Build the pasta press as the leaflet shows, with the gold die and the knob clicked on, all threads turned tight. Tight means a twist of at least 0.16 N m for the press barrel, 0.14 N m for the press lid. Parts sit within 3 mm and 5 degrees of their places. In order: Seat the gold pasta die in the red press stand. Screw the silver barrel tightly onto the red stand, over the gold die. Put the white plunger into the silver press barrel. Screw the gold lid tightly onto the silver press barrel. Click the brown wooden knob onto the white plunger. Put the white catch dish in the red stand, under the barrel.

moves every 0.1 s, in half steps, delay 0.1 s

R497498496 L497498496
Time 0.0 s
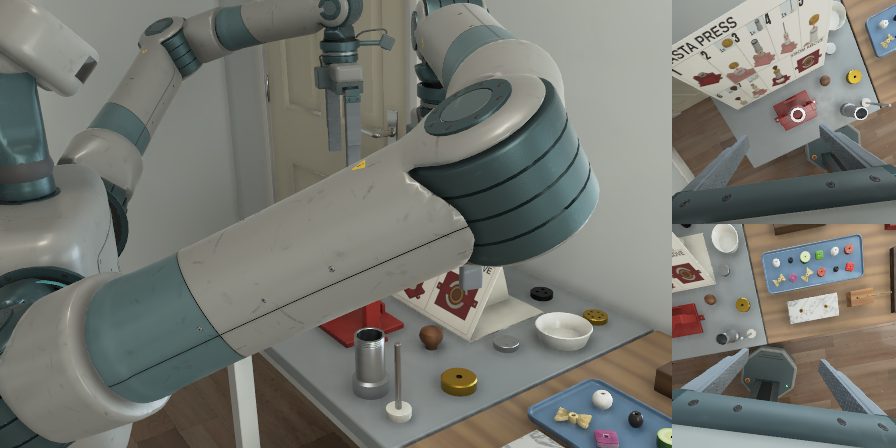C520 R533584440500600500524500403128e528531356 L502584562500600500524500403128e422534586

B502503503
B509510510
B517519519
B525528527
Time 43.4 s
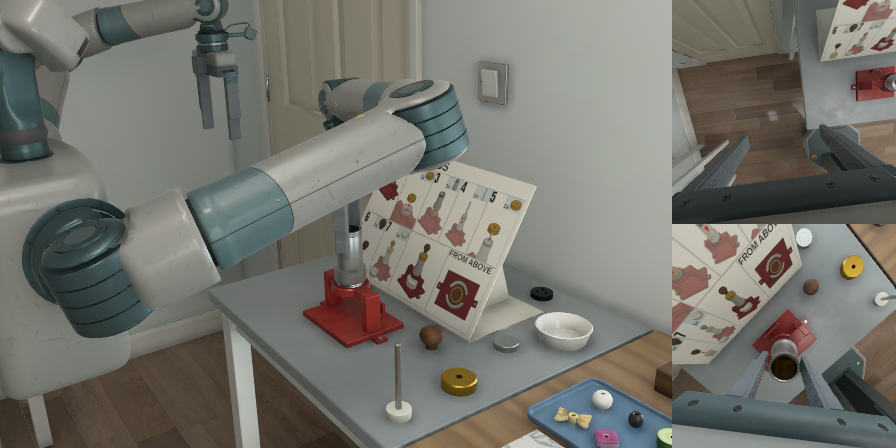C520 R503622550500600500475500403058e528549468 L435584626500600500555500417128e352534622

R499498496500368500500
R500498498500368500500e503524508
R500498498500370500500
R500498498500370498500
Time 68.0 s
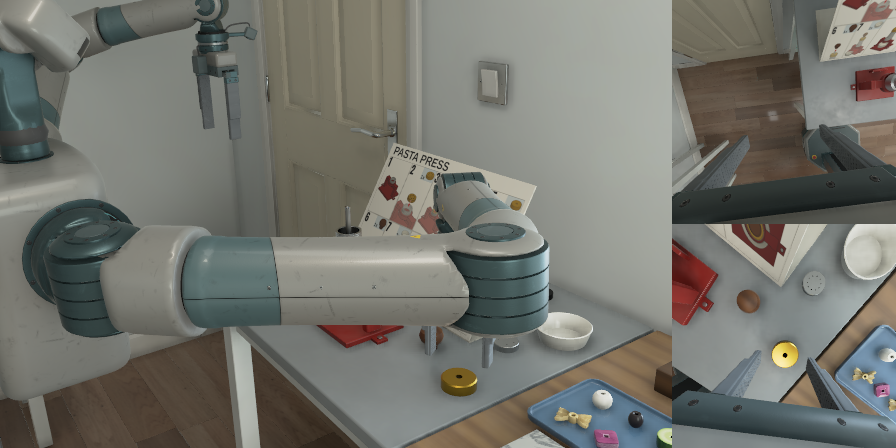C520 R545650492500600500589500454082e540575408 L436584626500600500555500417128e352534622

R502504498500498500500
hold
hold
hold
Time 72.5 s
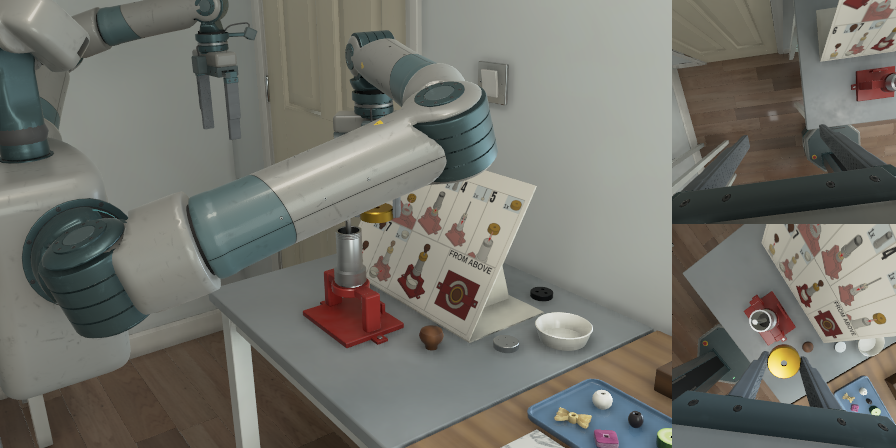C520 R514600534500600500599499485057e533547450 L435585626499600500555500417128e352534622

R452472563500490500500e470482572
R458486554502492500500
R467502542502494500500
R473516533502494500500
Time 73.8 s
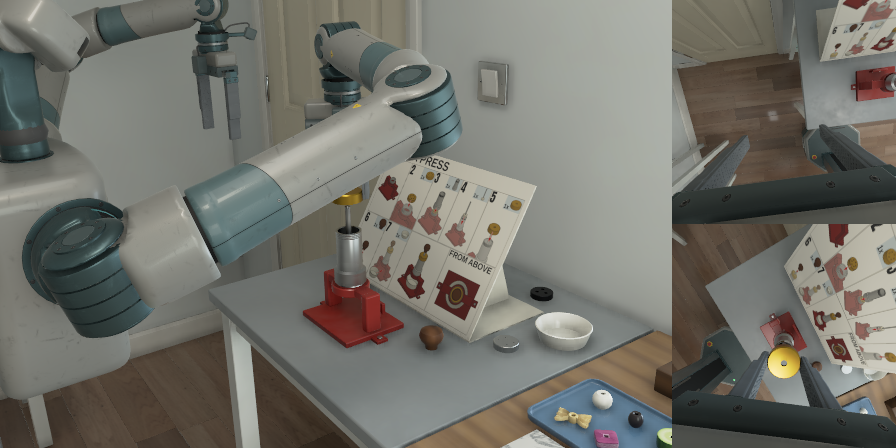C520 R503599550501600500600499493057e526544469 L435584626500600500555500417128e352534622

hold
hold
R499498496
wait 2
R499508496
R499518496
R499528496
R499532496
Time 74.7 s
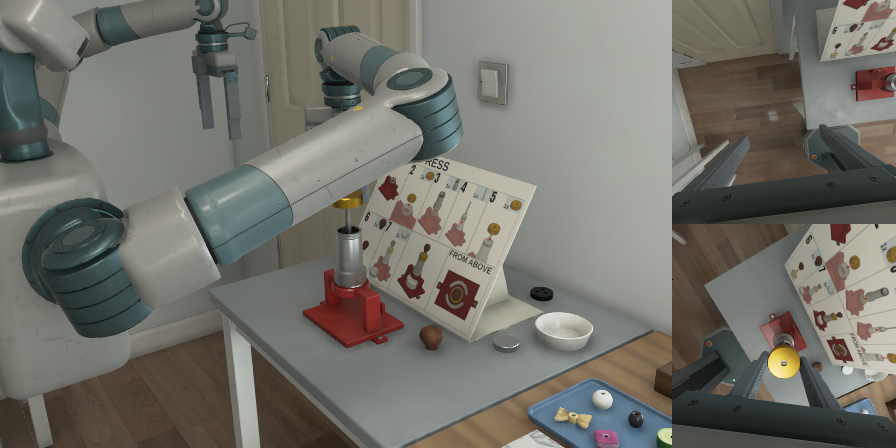C520 R503601549501600500600499493057e527545468 L435584626500600500555500417128e352534622

R499536496
R499538496
R499538496
R499538496
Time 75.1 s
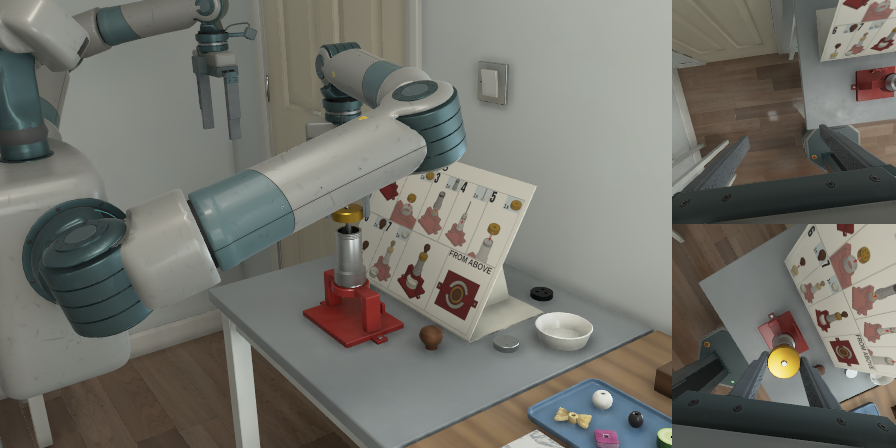C520 R503608549501600500600499493057e528549468 L436584626500600500555500417128e352534622

R500530498
R500522498
R500512498
R499504496
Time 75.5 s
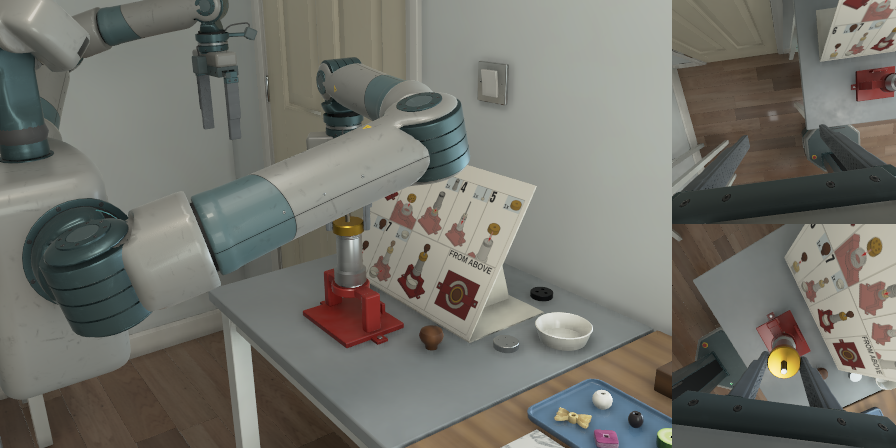C520 R503614549500600500600500493057e529553468 L436584626500600500555500417128e352534622

hold
hold
R499500496500544500500e496490501
R499500496500588500500
R499500496500618500500
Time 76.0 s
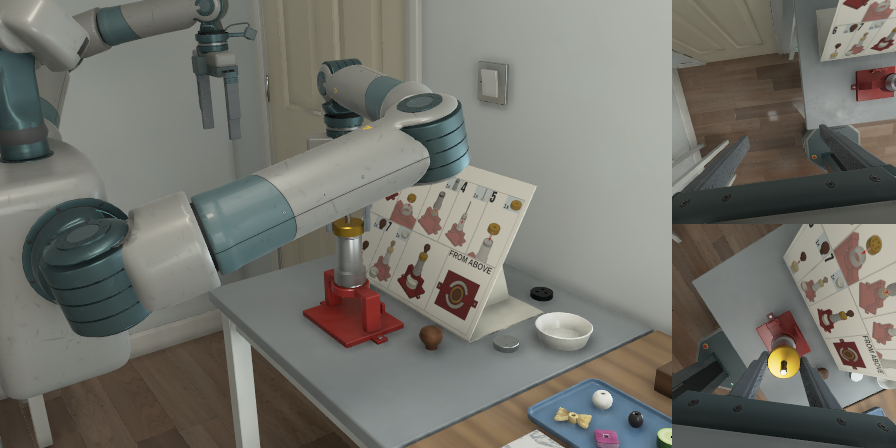C520 R503614550500600500599500487057e529553468 L435585626500600500555500417128e352534622

R499500496500624500500e494478499
R499500496500626500500
R499500496500626500500
R499500496500626500500e492476499
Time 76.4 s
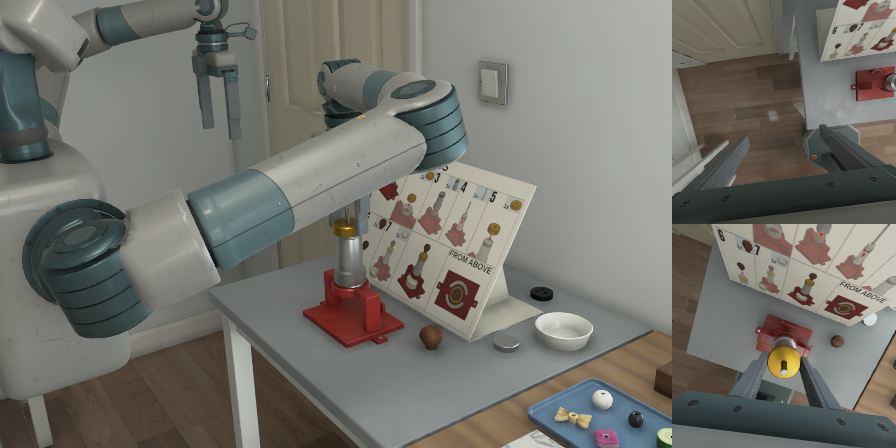C520 R503614549500600500563500423057e528548468 L435584626500600500555500417128e352534622

R499500496500626500500
R499500496500626500500
R499500496500626500500e489472498
R499500496500626500500
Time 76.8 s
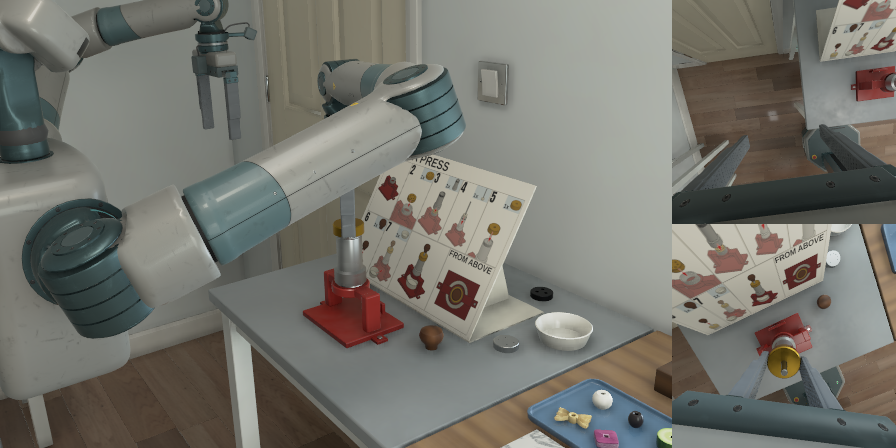C520 R503614549500600500490500401057e526543467 L435584626500600500555500417128e352534622

R499500496500626500500
R499500496500624500500e486470500
R499500496500624500500
R499500496500626500500
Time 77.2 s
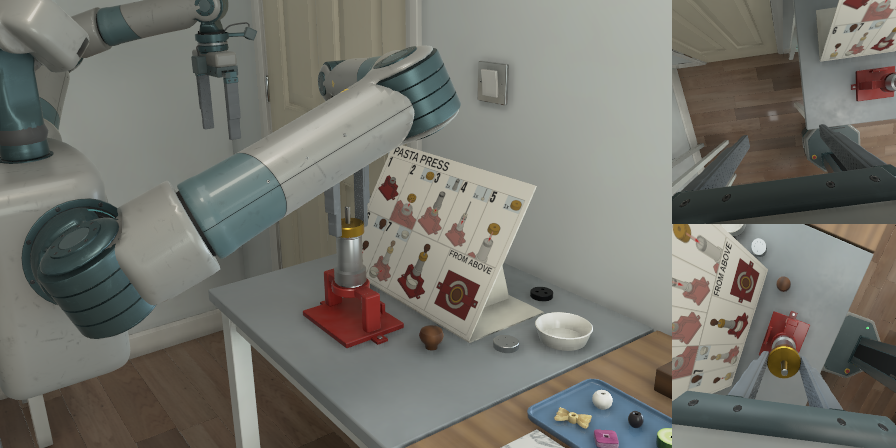C520 R503614549500600500429500430057e524538467 L435584626500600500555500417128e352534622

R499500496500626500500
R499500496500626500500e478464504
R499500496500626500500
R499500496500626500500
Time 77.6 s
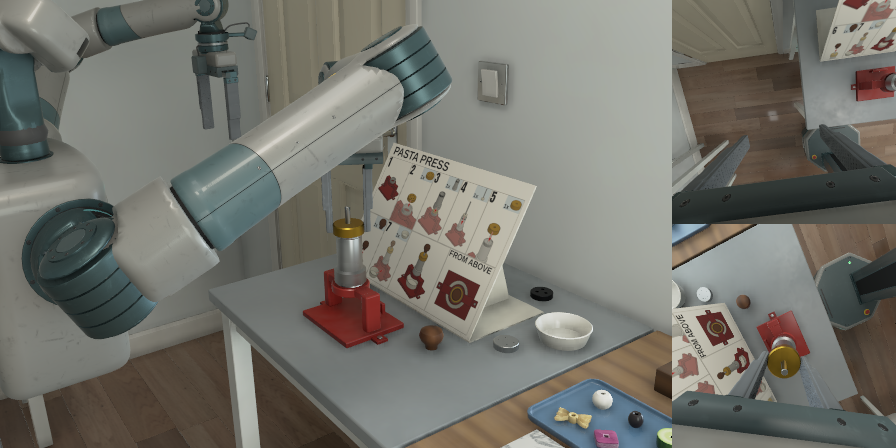C520 R503615549500600500400500501057e521531467 L435584626500600500555500417128e352534622

R499500496500626500500
R499500496500626500500e471462509
R499500496500626500500
R499500496500624500500
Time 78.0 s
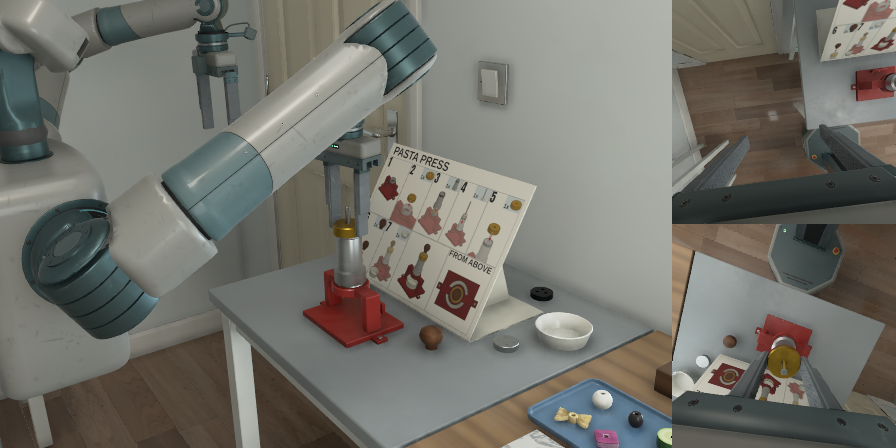C520 R503615549500600500438500578057e516524468 L435584626500600500555500417128e352534622

R499500494500624500500e462460515
R499500494500626500500
R499500496500626500500
R499500496500626500500
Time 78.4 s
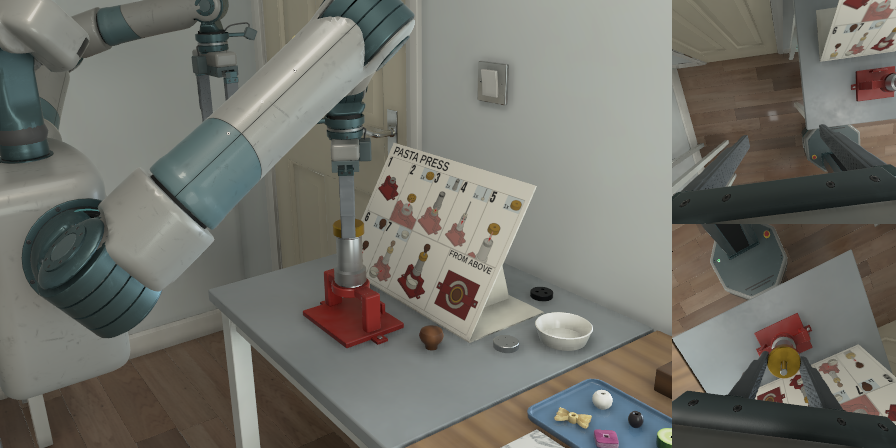C520 R503615549500600500511500599057e509516469 L435584626499600500555500417128e352534622

R499500496500618500500
R499500496500582500500
hold
hold
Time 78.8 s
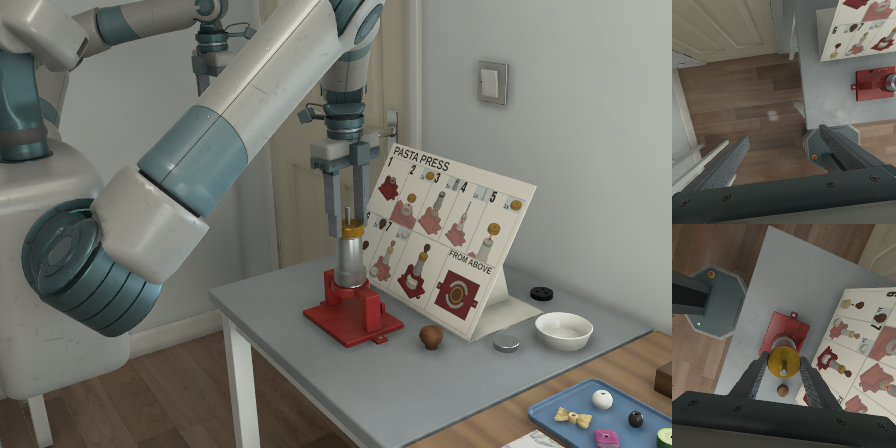C520 R503615550500600501573500568057e501510472 L435584626500600500555500417128e352534622

hold
hold
R499500496500500500512
hold
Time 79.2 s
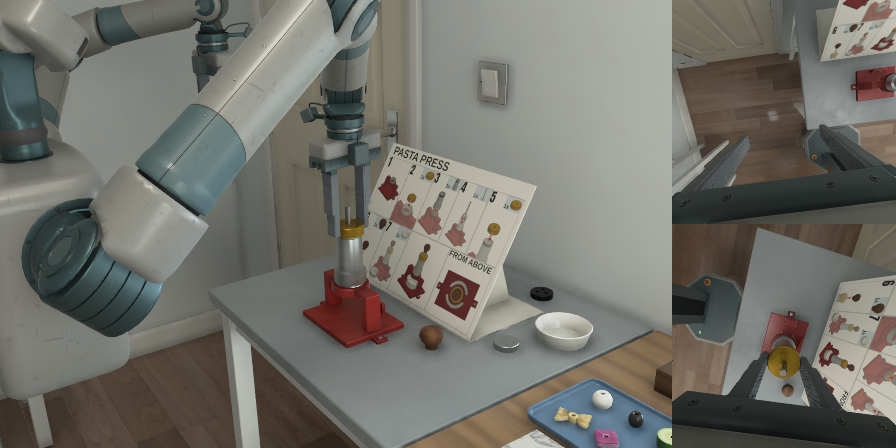C520 R503615550500600501577500564057e501509472 L435584626500600500555500417128e352534622

R499500496
hold
R498498498500476500500
R500498498500436500500
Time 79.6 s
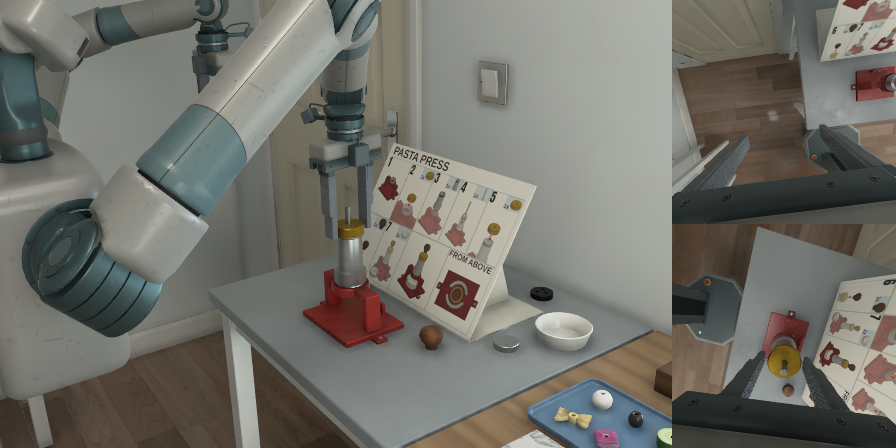C520 R503615549500600500576500565069e501509472 L436584626500600500555500417128e352534622

R500498498500400500500
R501498496500384500500
R499498496500378500500e541542491
R499498496502378500500
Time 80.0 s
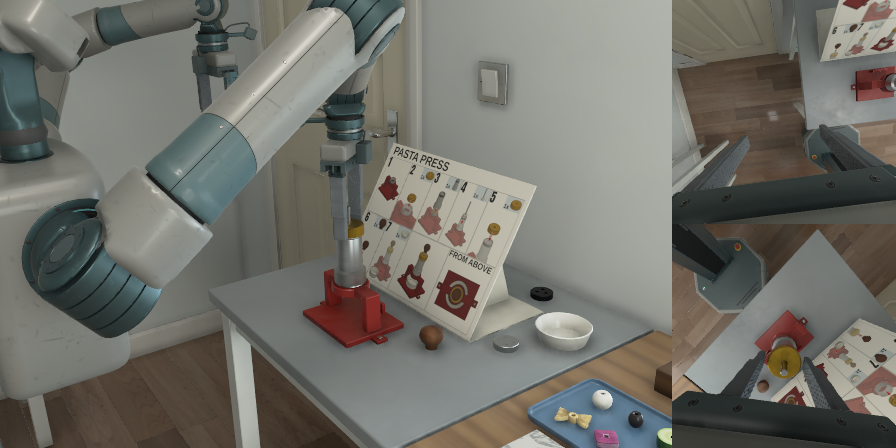C520 R503615549500600500526500596069e507514470 L436584626500600500555500417128e352534622

R498498498502378500500
R500500498502378500500
R500500498500378500500
R499498496500378500500
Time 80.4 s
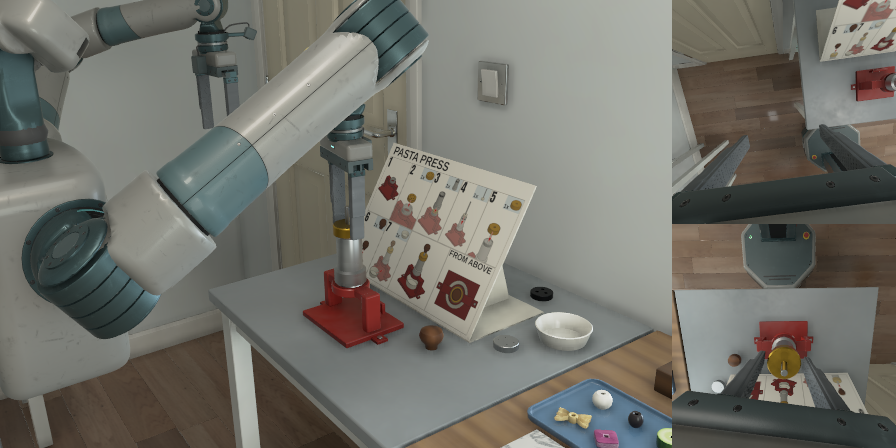C520 R503615549500600500452500588069e514522468 L435584626500600500555500417128e352534622

R499498496500378500500e526540500
R499498496500378500500
R500498498500378500500
R500500498502378500500
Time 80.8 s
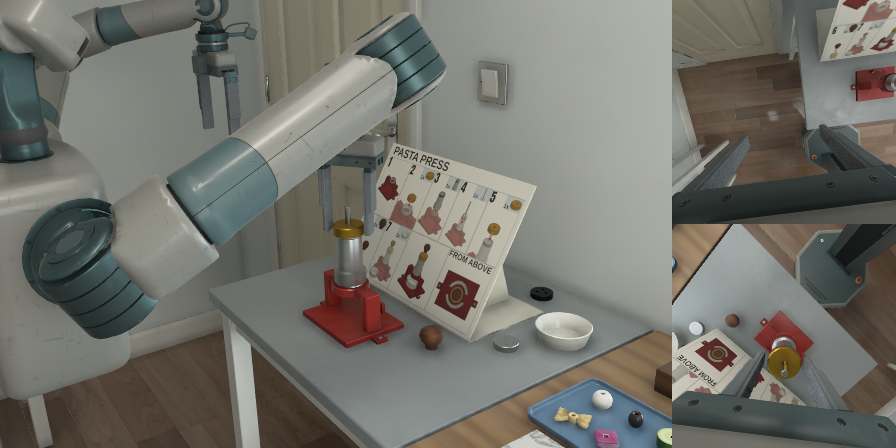C520 R503615549500600500404500529069e519529467 L435584626500600500555500417128e352534622

R500500498502378500500
R499500496500376500500e517536503
R497498496500376500500
R498498498500378500500
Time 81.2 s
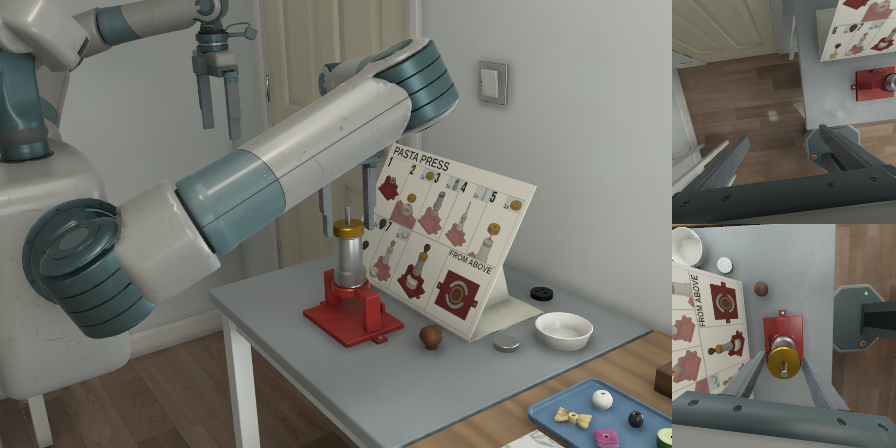C520 R503615549500600500407500463069e523536467 L436584626500600500555500417128e352534622

R499498496500378500500
R499500496500378500500e511532504
R499498496500378500500
R500498498500378500500
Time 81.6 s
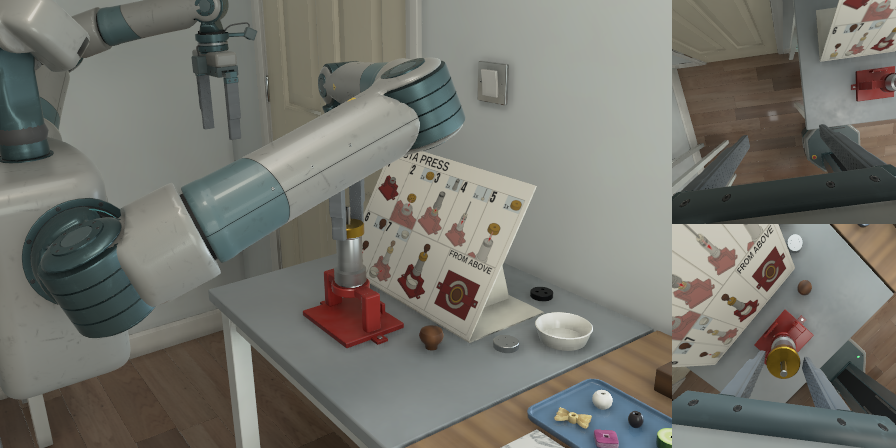C520 R503615549500600500468500405069e526542467 L436585626500600500555500417128e352534622

R500498498500378500500
R500500498500376500500e507528507
R499498496500376500500
R499498496500378500500
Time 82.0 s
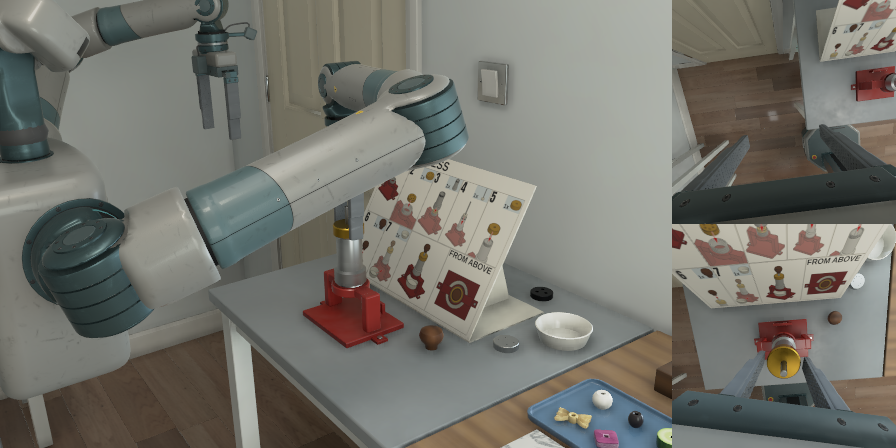C520 R503615549500600500543500410069e528547468 L436584626500600500555500417128e352534622

R499498496502378500500
R500498498502378500500
R500498498500400498500
R500498498500442498500e499508506
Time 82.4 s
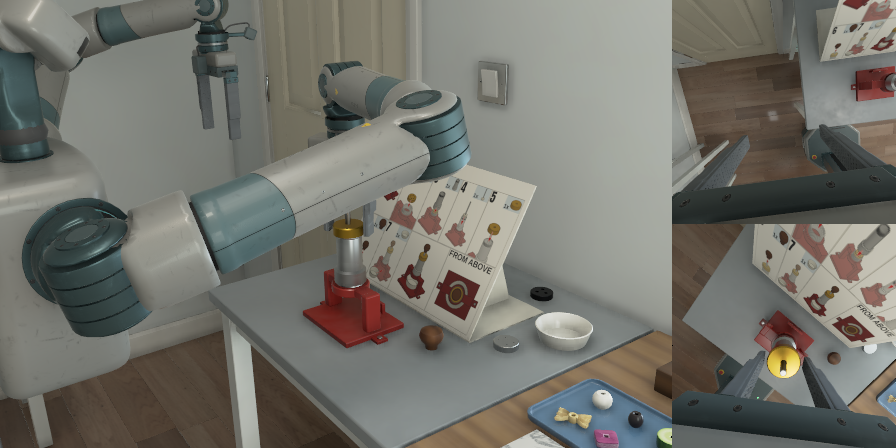C520 R503615549500600500590500456069e529552468 L435584626500600500555500417128e352534622

hold
R499498496500494500500
R499498496500500500460
R499498496500500500460
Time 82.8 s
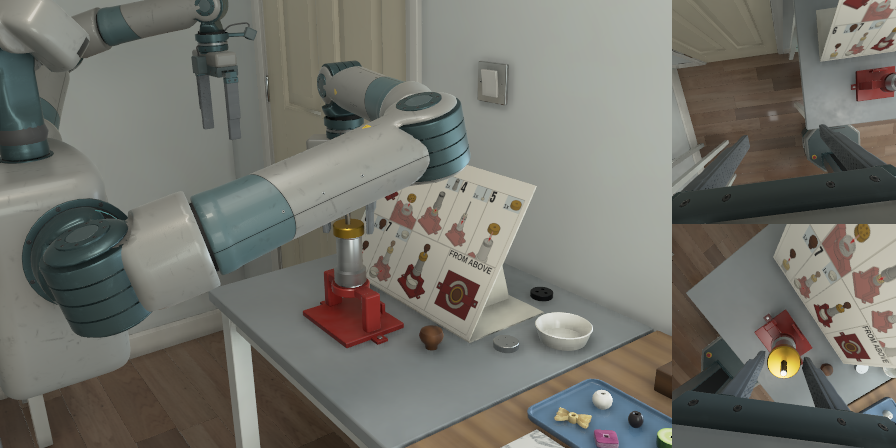C520 R503615549500600500598500481069e529553468 L435584626500600500555500417128e352534622

R500498498500500500460
R500498498500500500490
R500500498500526500490
R500500498500568500490
R500500498500606500500e494480499
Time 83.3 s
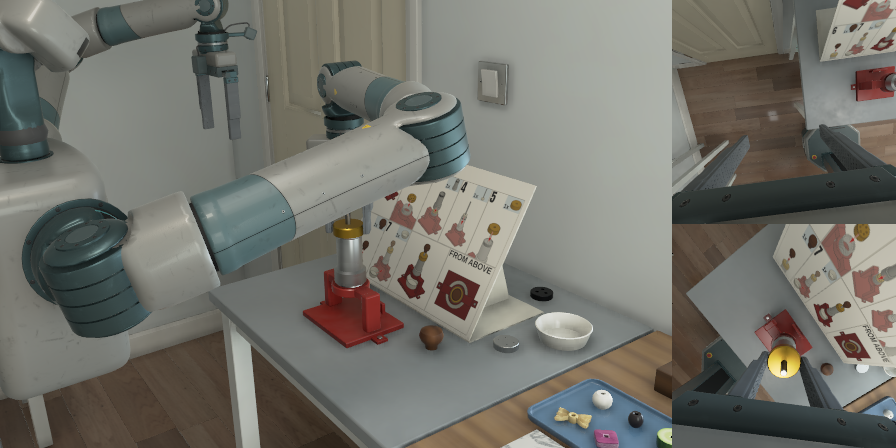C520 R503615549500600500597500477057e529553468 L435584626500600500555500417128e352534622

R500500498500626500500
R499500496500630500500
R501500496500632500500
R501500496500632500500e492474499
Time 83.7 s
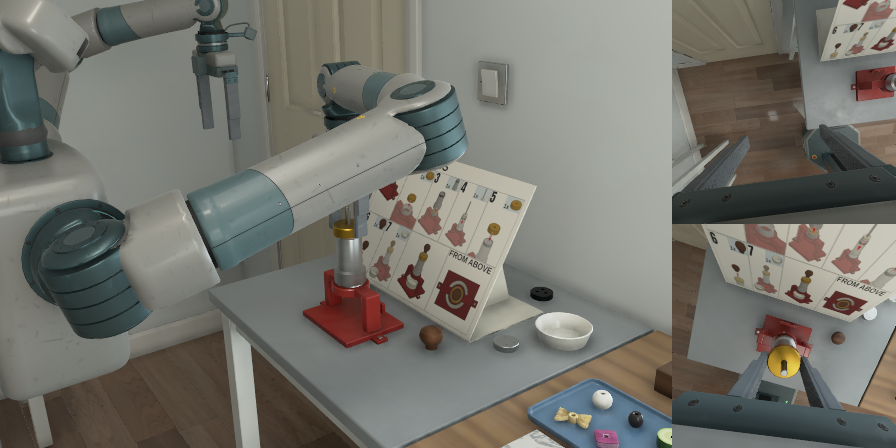C520 R503615549500600500566500425057e528549468 L435584626500600500555500417128e352534622

R501500496500632500500
R501500496500630500500
R501500496500630500500
R501500496500632500500e486468500
